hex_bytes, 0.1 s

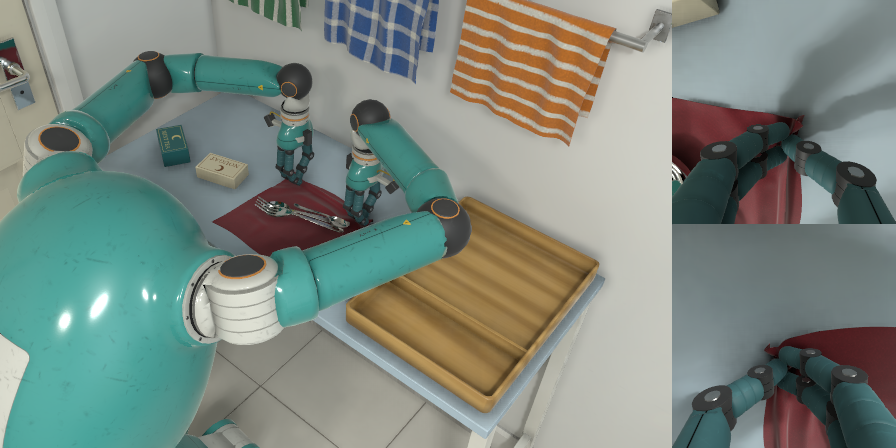R 62 948 1048, -3 100 -3, -66 -4 -75, 0, tips 0 -6 145, 12 4 147, -12 0 146. L -80 948 1177, -1 100 -3, 66 3 75, 0, tips 0 7 146, 12 -4 147, -12 -4 147. Base. Camera 966, 1 68 73, 100 -1 0

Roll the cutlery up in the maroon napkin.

804805800800800800FFF8008008008008008008008008008007F6800800800800FFF800800800800800800800800800800800800
